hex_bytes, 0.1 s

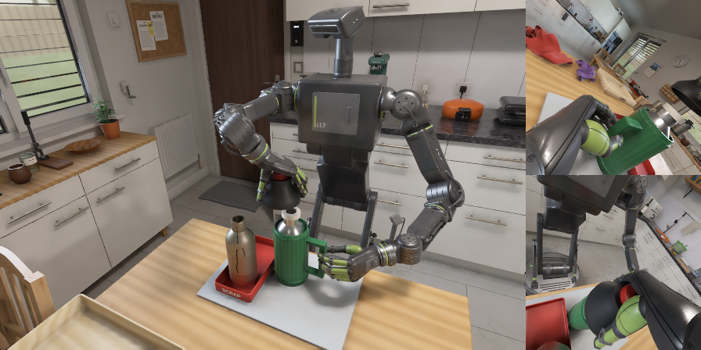R 27 410 706, 0 100 1, 96 0 30, 96, tips 14 -10 124, 21 105 125, 4 103 125, -13 99 122, -28 97 106. L 141 574 648, -86 14 49, 50 0 87, 16, tips 15 -31 124, 20 -62 125, 4 -62 125, -13 -62 122, -27 -59 110. Base. Camera 703, -2 45 89, 100 5 0

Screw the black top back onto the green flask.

7D084787980180479B1FA8008008008008008008008008008008008008008008007FF8017FA800800800FC8800800800800800800800800800800800800800800800800800800
